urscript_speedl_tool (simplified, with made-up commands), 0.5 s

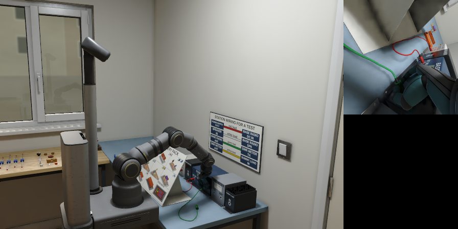R 213 726 1554, 36 93 -8, -50 27 82, 4, tips 20 28 90, 15 52 92, 6 38 53. Base. Camera 760, 0 18 98, 100 -2 0

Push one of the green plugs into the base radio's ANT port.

speedl(in_tool([0.000, 0.000, 0.000, 0.00, 0.00, 0.00]), a=5)
rq_move(208)
set_thumb([-0.009, -0.015, 0.002])
set_index([-0.001, 0.016, -0.001])
set_middle([0.000, -0.001, 0.009])
set_base([0.000, 0.000, 0.000])
